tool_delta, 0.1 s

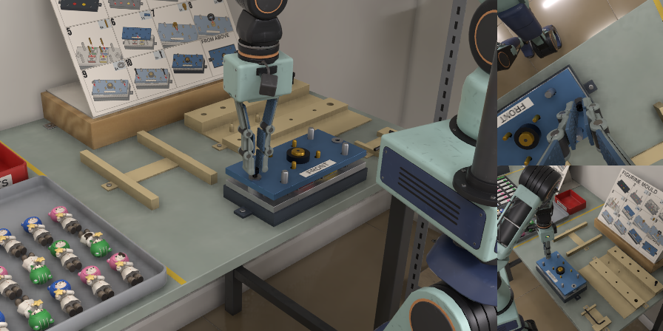R 21 541 1011, 0 100 -1, -90 0 -43, 10. Base. Camera 1436, 1 48 88, 100 -2 0

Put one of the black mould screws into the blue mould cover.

R500499504500499500490 B500500500
